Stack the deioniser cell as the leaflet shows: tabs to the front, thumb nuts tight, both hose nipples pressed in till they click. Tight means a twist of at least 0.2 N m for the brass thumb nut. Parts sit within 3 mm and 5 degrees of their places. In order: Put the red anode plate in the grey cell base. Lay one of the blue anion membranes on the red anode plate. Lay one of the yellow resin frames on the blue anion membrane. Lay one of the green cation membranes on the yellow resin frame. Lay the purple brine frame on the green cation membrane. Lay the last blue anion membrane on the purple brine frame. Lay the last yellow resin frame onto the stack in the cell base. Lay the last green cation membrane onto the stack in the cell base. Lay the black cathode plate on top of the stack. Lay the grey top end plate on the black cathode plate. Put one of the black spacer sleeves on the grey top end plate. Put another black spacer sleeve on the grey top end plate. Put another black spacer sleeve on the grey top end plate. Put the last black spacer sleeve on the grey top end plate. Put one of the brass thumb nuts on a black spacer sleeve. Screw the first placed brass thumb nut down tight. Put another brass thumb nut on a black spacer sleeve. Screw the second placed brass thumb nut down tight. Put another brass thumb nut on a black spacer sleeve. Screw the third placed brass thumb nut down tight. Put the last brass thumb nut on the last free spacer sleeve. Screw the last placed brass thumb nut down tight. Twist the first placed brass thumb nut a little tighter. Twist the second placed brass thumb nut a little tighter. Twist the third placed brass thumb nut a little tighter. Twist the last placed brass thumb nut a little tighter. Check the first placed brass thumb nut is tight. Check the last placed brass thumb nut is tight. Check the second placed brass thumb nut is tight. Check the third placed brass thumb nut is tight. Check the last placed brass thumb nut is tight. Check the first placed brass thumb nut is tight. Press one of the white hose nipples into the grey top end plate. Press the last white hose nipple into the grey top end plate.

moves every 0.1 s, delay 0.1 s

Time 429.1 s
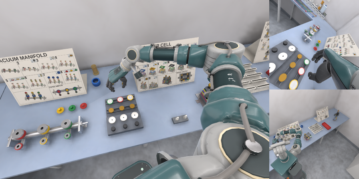C555 R478639351501600500403500475041t514519624i524575625m506575625r490540566l478539560e572568328 E473555

R503509532500530500500e501498500
R503509532501530500500e497498502
R502509532501530500500e495498503
R502509532501531500500
R502511532501531500500
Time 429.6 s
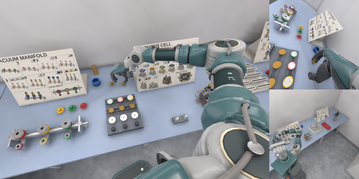C555 R480644369500600499405500531041t514519624i524575625m506575625r490540566l478539560e571566329 E473555

R502514530501530501500
R502522528501528500500
R502528524501524500500
R501531515500516500500
R500529507500508500500
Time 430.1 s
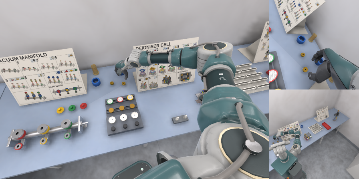C555 R481654384500600500430500571041t514519624i524575625m506575625r490540566l478539560e565573330 E473555

R500525501
R500521499
R500516498
R499512498e494504500
R500508499
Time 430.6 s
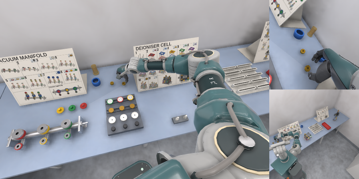C555 R481665385500600499432500574041t514519624i524575625m506575625r490540566l478539560e561578330 E473555

R499504499
hold
hold
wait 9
R500501498
R500503498501500500500
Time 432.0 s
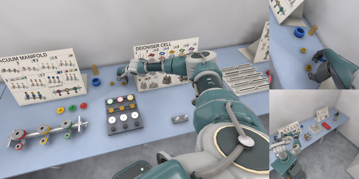C555 R481668385500600500432500574041t514519624i524575625m506575625r490540566l478539560e560579330 E473555

R500505498
R499505498
R499505498
R499505498
R500506498
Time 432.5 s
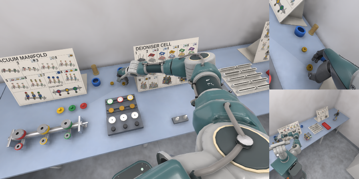C555 R481670385500600500432500574041t514519624i524575625m506575625r490540566l478539560e559581329 E473555

R500506498
R500505498
R499505498
R499505498
R499505498
